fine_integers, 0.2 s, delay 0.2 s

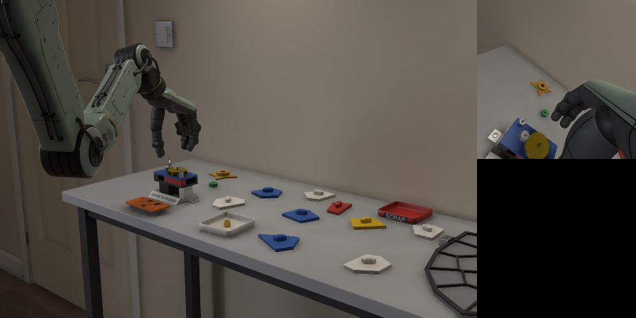R 630 263 138, 2 -1 -100, 100 1 2, 69, tips 19 12 149, 31 100 150, 8 99 150, -13 48 79. Camera -401 -961 499, 70 68 -24, 69 -72 -1
62957,26340,13794,21960,22144,180,6858,1933,1186,14886,3068,9966,15014,847,9942,14980,-1342,4814,7937

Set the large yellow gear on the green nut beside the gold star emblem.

63988,26519,12599,21946,22131,380,6822,1912,1179,14884,3065,9983,15015,843,9923,14982,-1345,4875,7908
